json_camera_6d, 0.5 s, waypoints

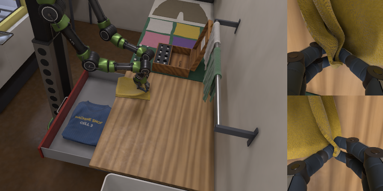R 9 -42 1762, 30 57 76, 95 -15 -26, 0, tips 0 -5 145, 12 7 147, -12 5 147. L -1 -124 1914, 15 74 66, -95 -7 30, 1, tips 0 10 147, 12 -8 146, -12 -7 145. Base. Camera 2128, 9 -70 -71
{"right": {"position": [0.009, -0.042, 1.762], "rotation": [0.035, -0.806, 0.591, 0.954, -0.149, -0.260], "gripper": 0.000, "thumb": [0.000, -0.005, 0.145], "index": [0.012, 0.007, 0.147], "middle": [-0.012, 0.005, 0.147]}, "left": {"position": [-0.001, -0.124, 1.914], "rotation": [-0.265, 0.671, -0.693, -0.953, -0.070, 0.296], "gripper": 0.001, "thumb": [0.000, 0.010, 0.147], "index": [0.012, -0.008, 0.146], "middle": [-0.012, -0.007, 0.145]}, "base": [0.000, 0.000, 0.000]}

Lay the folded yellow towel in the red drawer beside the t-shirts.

{"right": {"position": [0.020, -0.011, 1.782], "rotation": [0.059, -0.791, 0.609, 0.982, -0.064, -0.178], "gripper": 0.000, "thumb": [0.000, 0.020, 0.130], "index": [0.012, -0.013, 0.136], "middle": [-0.012, -0.015, 0.135]}, "left": {"position": [-0.001, -0.124, 1.917], "rotation": [-0.265, 0.675, -0.689, -0.953, -0.074, 0.293], "gripper": 0.000, "thumb": [0.000, -0.018, 0.130], "index": [0.012, 0.013, 0.136], "middle": [-0.012, 0.011, 0.137]}, "base": [0.000, 0.000, 0.000]}
